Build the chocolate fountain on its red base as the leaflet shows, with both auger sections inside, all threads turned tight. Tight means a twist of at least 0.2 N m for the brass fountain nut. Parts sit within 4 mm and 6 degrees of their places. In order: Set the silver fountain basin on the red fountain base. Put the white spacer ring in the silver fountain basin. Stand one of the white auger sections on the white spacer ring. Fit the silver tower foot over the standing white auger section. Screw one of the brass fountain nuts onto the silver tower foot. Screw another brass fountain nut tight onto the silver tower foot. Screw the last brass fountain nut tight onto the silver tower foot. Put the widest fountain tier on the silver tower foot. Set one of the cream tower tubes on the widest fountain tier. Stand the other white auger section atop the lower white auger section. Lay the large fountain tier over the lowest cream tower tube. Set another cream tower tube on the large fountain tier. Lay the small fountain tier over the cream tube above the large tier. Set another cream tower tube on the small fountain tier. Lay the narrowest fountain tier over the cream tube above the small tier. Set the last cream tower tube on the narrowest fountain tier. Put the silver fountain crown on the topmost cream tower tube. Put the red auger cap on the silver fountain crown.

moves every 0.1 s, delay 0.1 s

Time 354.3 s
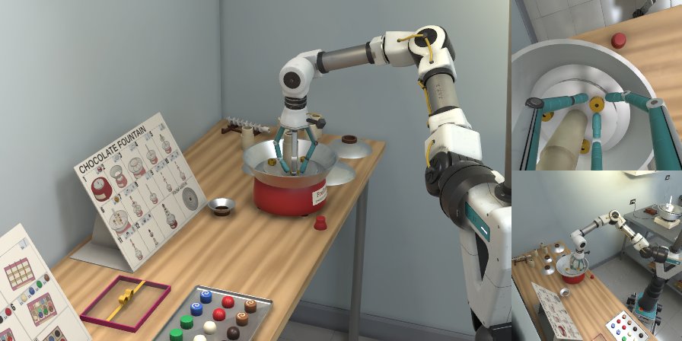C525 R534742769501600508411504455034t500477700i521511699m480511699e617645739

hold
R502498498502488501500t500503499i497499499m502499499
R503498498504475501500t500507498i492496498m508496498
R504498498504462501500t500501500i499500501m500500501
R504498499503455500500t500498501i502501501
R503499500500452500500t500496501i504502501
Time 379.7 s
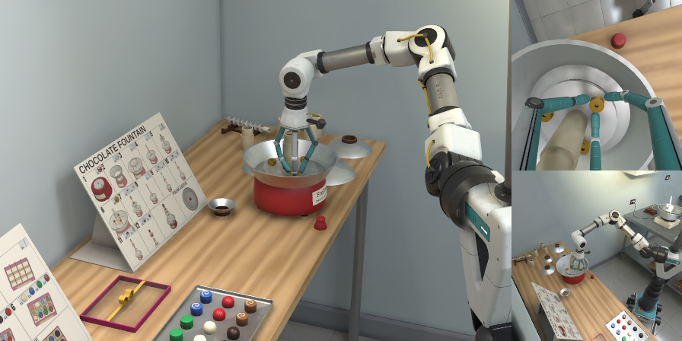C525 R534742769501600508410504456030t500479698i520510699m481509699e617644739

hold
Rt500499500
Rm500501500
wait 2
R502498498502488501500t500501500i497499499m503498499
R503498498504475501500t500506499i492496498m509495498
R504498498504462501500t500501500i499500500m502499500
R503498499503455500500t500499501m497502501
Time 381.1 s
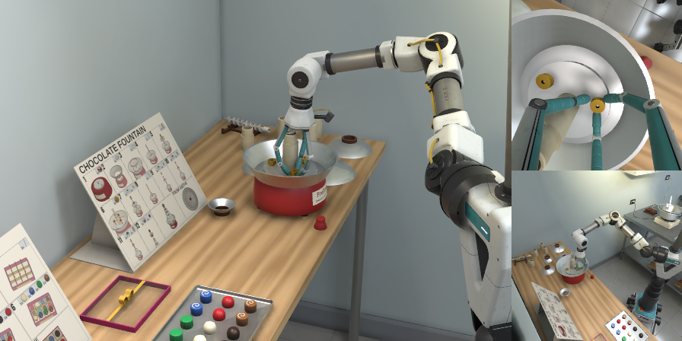C525 R534742769494600507460504408024t500482700i516509700m484509700e624649741

Rt500508497i489494496m511493496
Rt500506498i492495497m508496497
R501498499500501500500t500505498
R501498499500505500500t500506498i492495497m509496497
R501498498500510500500i491495497m510495496
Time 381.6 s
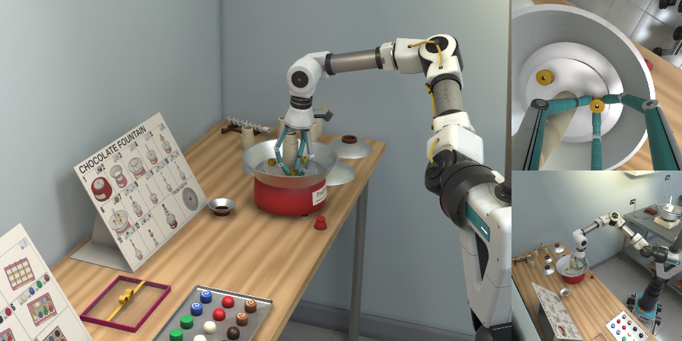C525 R534742769494600506464504407020t500484699i515508699m486508699e624651742

R501498498500514500500t500507498i490495497m511494496
R501498498500517500500i489495496
R501498498500518500500
R501498498500518500500i488497496m510493496
R501498499500517500500
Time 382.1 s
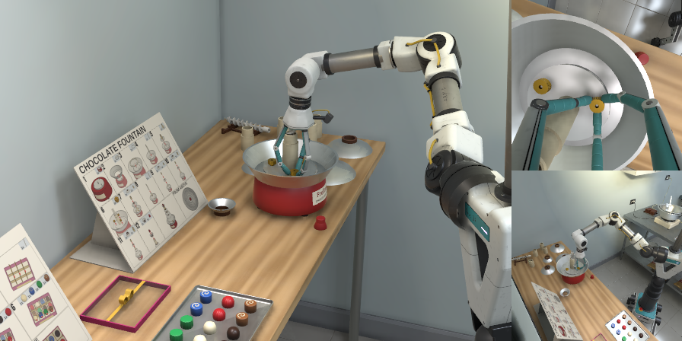C525 R534742769496600507445504417019t500485699i515506699m487509699e623649741

R501498499500517500500t500508497i487498496m510491495
R500498499500518500500t500509497i484498496m512488495
R500498499500518500500t500510497i482498495m513486494
R500498499500518500500t500512496i478498493m515484493
R500498499500518500500i478499493m514483493
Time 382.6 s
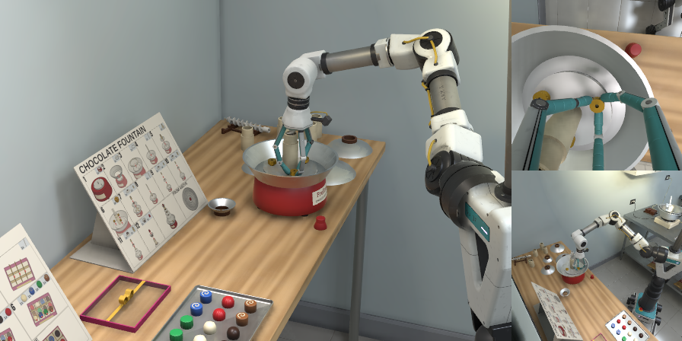C525 R534742769498600508429504430019t500485699i516505699m488511699e621647740

R501498499501518500500i478500493m512482493
R501498499501518500500t500512496i481497494m510482494e493501501
R502498499500518500500
R501498499500517500500i481496494m508481494
R502498499500513500500m507479494
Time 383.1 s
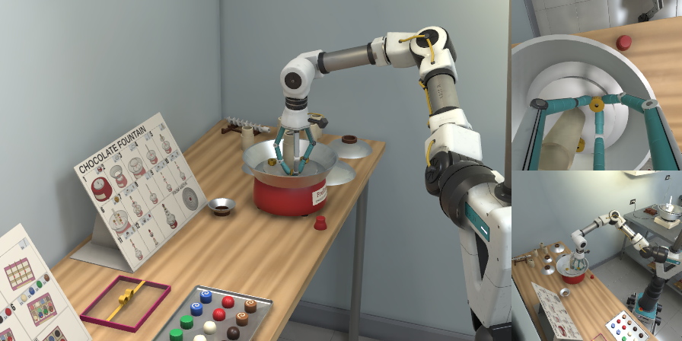C525 R534742769500600508415504448019t500484699i515507699m490511699e618645739

hold
Rt500513496i478496493m512486494
R500498498500502501500i479496493m514500496
Rt500509497i483494494m512509498
Rt500506498i486493495m511511499
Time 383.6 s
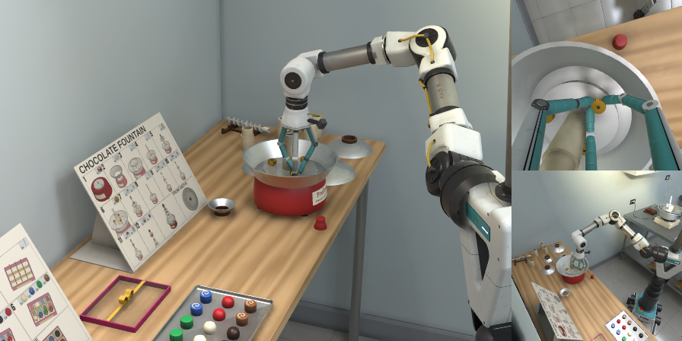C525 R535742769501600508410505456017t500487698i514509699m486495697e618645739

Rt500504499i490495497m508507500
Rt500501500i496498499m503501500
Rt500499500i499501500m500499500
Ri500502500m499500500
Rt500499500i500502500m498501500
Ri501502500
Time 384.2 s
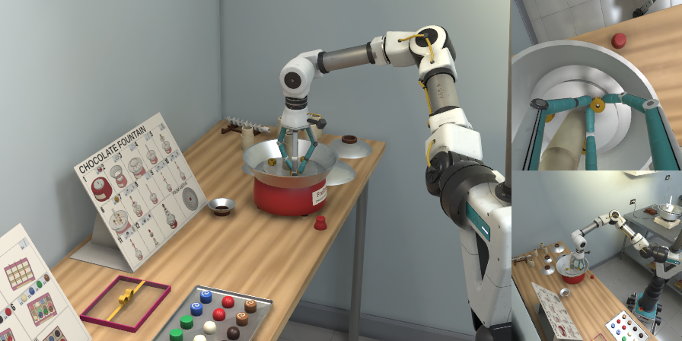C525 R534742769501600508410504456022t500484699i516510700m485495698e618645739

Rt500496500i505503500m494506500
Rt500492500i506503500m494511501
Rt500491500i504501500m495512502
Rt500496501i501500500m498509502
Rm500505501
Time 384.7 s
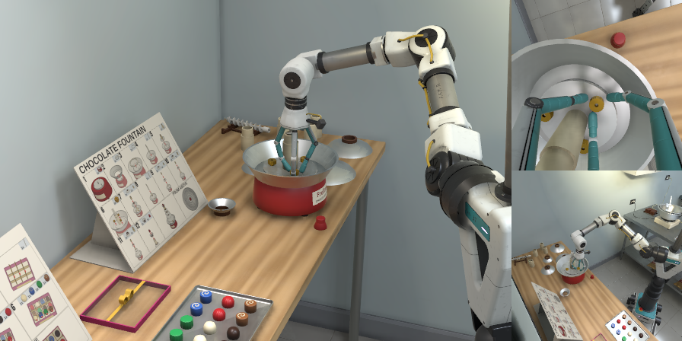C525 R534742769500600508410504456036t500475699i522513700m479506699e618645739

Rt500501500m500503500
Rm500502500
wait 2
R502494498
R502489497
R501479494
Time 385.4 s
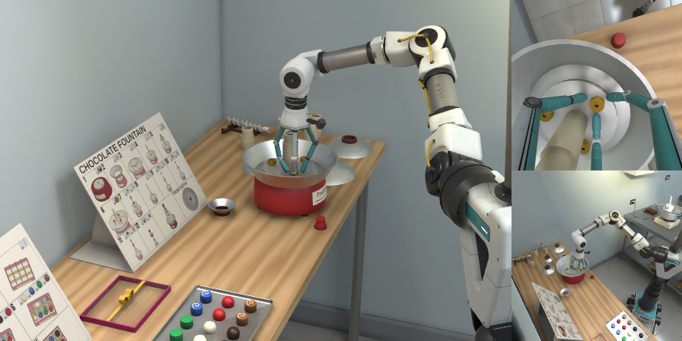C525 R534741769500600508410504456037t500475699i522513700m479512700e618644739

R501470491
R500461484
R500457478
R500460477
R500468480
